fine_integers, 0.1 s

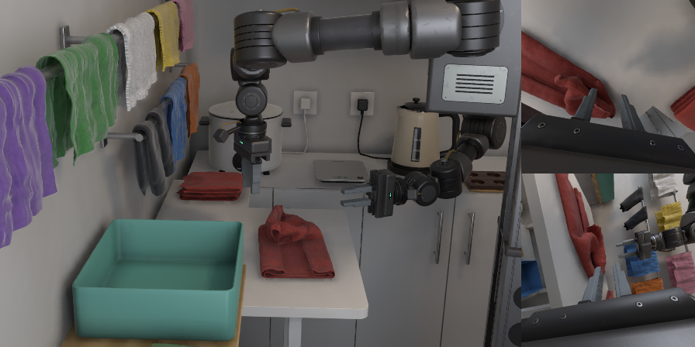R 300 -38 80, 83 56 0, 0 0 100, 20. L 515 59 122, 0 -1 -100, 59 -81 1, 40. Base. Camera 136 1589 645, 22 -93 -30, -97 -23 1
29997,-3794,7979,8646,16335,16383,1957,51480,5895,12194,29787,9771,-53,3998,0,0,0

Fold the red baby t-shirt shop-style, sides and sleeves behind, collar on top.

29994,-3785,7983,8644,16334,16381,1957,50570,6966,11782,28820,12329,-45,3998,-14,0,7
